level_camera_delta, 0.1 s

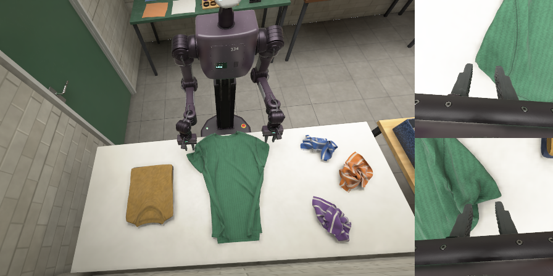R -206 1112 494, 1 98 -18, -100 0 -3, 34. L 290 1112 529, 0 98 -18, -100 0 -3, 34. Base. Camera 2014, -8 89 45, 100 9 0

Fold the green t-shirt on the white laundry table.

R499515499500500500500 L498513500 B500500500
